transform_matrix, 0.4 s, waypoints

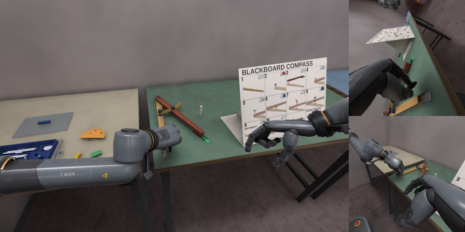R 363 -304 141, -24 44 -87, 87 49 0, 36, tips 17 10 124, 27 82 125, 6 44 75, -13 40 67. L 530 -70 48, 53 -6 -84, -22 95 -21, 0, tips 16 -35 124, 24 -58 125, 6 -45 65, -13 -42 58. Base. Head -10 39. Camera 134 -16 507, 76 -14 -64, -18 -98 0
right matrix: -0.429 0.870 -0.243 0.363 0.753 0.493 0.435 -0.304 0.498 0.004 -0.867 0.141; gripper: 0.036; thumb: 0.017 0.010 0.124; index: 0.027 0.082 0.125; middle: 0.006 0.044 0.075; ring: -0.013 0.040 0.067
left matrix: -0.815 -0.224 0.534 0.530 -0.301 0.952 -0.061 -0.070 -0.495 -0.210 -0.843 0.048; gripper: 0.000; thumb: 0.016 -0.035 0.124; index: 0.024 -0.058 0.125; middle: 0.006 -0.045 0.065; ring: -0.013 -0.042 0.058
base: 0.000 0.000 0.000
head: -0.183 0.689

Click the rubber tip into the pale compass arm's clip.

right matrix: -0.429 0.870 -0.243 0.363 0.754 0.493 0.435 -0.303 0.498 0.004 -0.867 0.141; ring: -0.013 0.041 0.067
left matrix: -0.815 -0.224 0.534 0.525 -0.300 0.952 -0.060 -0.067 -0.495 -0.209 -0.843 0.046; thumb: 0.018 -0.043 0.122; index: 0.023 -0.051 0.123; ring: -0.013 -0.041 0.059
head: -0.182 0.690
